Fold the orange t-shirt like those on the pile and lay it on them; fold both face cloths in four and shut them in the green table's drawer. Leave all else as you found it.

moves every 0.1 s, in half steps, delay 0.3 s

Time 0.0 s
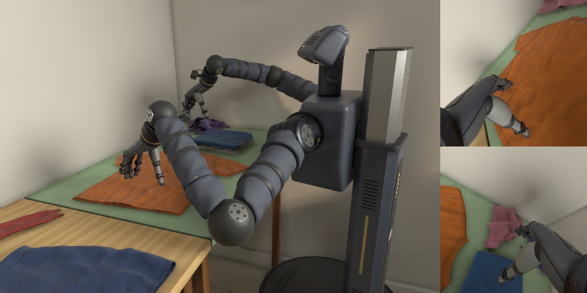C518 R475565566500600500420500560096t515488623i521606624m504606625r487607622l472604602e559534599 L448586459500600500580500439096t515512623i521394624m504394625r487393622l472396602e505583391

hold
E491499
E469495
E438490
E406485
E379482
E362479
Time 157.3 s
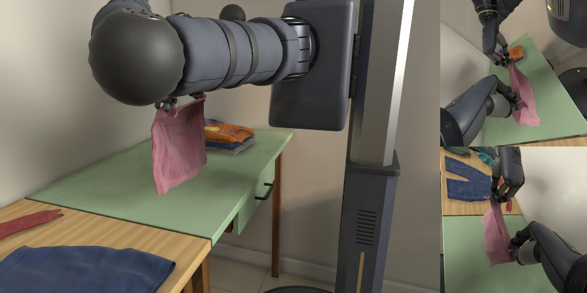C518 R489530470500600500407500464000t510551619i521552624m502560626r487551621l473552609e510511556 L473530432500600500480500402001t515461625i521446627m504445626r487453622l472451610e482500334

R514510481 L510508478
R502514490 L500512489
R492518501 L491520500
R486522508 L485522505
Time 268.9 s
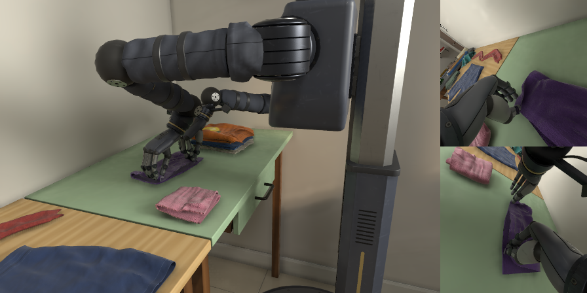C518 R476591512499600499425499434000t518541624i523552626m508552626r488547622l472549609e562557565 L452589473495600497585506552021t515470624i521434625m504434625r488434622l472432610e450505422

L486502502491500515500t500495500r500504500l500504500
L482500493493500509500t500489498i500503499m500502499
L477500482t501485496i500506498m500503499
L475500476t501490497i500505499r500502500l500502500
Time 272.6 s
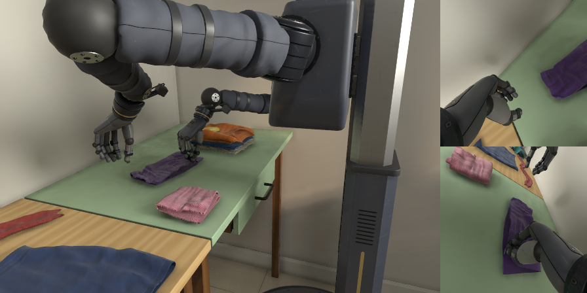C518 R476592512499600499425499434000t519541624i523552626m508552626r488547622l472549609e562557565 L435566449500600500583500444025t515473624i521433625m504433625r487432622l472430609e460490359

R504502505502500499500t498476501i497523498m498521500r502511498
R504502505t500491500i497517498m498515500r501506497
R504500505503500497500i497512498m499512500r501503499
R504500505t501501500r500501500
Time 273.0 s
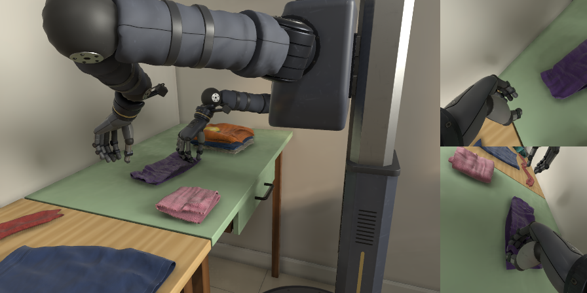C518 R477592513501600500425501434027t515525624i522567626m505568625r487573623l471572610e563557565 L435566449500600500583500444025t515473624i521433625m504433625r487432622l472430609e460490359

R503500503t500501500i499502500
R504500505502500499500i500499501m501500501
R504500505i501496501m501498501
R506500504501500497500i501495501m501496501
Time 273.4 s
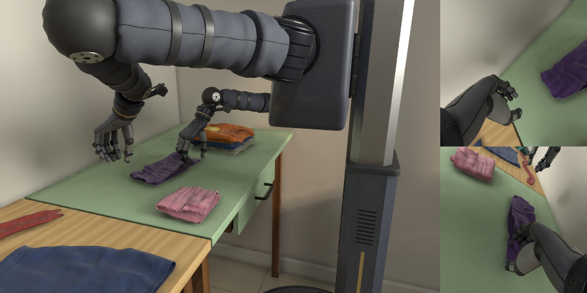C518 R478592514502600502425503434052t515516624i519584623m503583624r488578621l472578609e563556566 L435566449500600500583500444025t515473624i521433625m504433625r487432622l472430609e460490359

R506500504501500497500i501494501m501495501
R503500503i501495501m500495501
R503500503502500499500i501495501
R503498503m500497500
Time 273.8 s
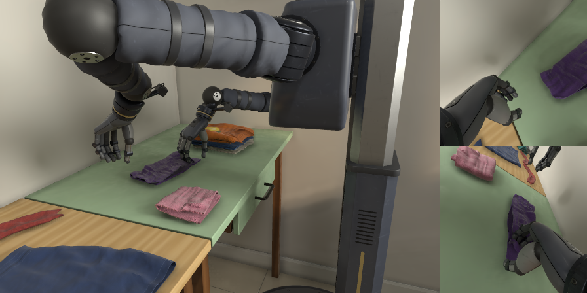C518 R479592515503600502425504434050t515517624i520582624m504582625r488577622l472579609e564556566 L435566449500600500583500444025t515473624i521433625m504433625r487432622l472430609e460490359

R501486502i501497500m500498500
R501474502m500498500
R501468502i501500500m500499500
R501466502500498500500i500501500
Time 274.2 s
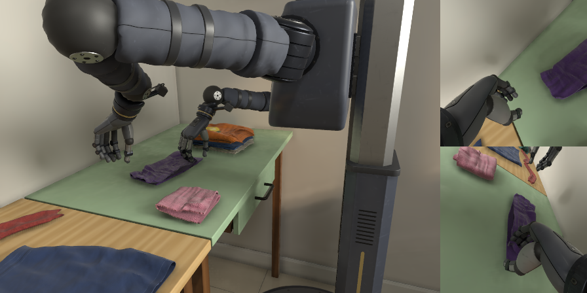C518 R480591515503600503425505434045t515517624i521576626m504577626r488577622l472579609e564555567 L435567449500600500583500444025t515473624i521433625m504433625r487432622l472430609e460490359

R496462506498490501500m500501500
R492460512496482502500i499501500
R492458517496478502500
R494458516497478503500
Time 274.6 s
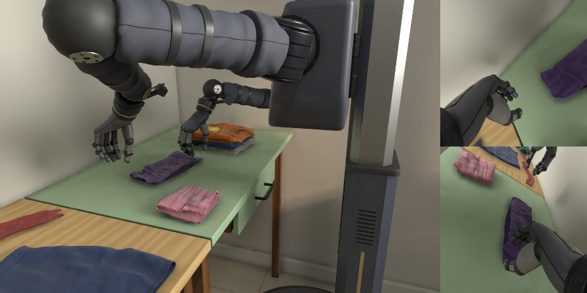C518 R480585516503600503425505434043t515517624i522575626m504575626r488577622l472579609e562553568 L435567449500600500583500444025t515473624i521433625m504433625r487432622l472430609e460490359

R492458517495478504500
R494462516496478502500
R496476510498486501500
R499492503
